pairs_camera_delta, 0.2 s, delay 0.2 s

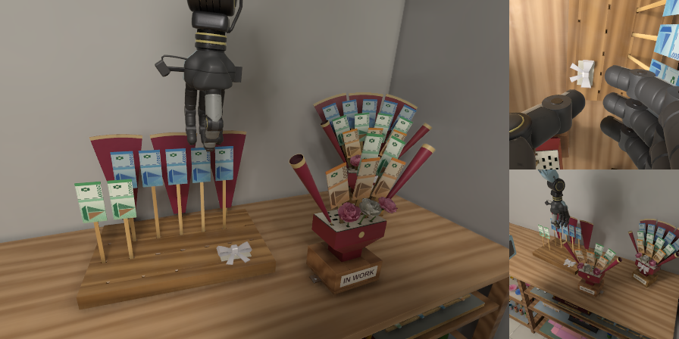R -103 -70 602, -10 91 40, -34 -41 85, 18, tips 0 -22 175, 30 19 178, 0 20 178, -30 19 178. Base. Camera 490, 3 -94 -33

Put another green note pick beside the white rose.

position x=-101 y=+24 z=+2 rotation rx=+0.9 ry=+2.1 rz=-0.3 grip=+1 thumb thumb_x=+0 thumb_y=-1 thumb_z=+0 index index_x=+0 index_y=+0 index_z=+0 middle middle_x=+0 middle_y=+0 middle_z=+0 ring ring_x=+0 ring_y=+0 ring_z=+0 | base forward=+0 left=+0 turn_left=+0.0
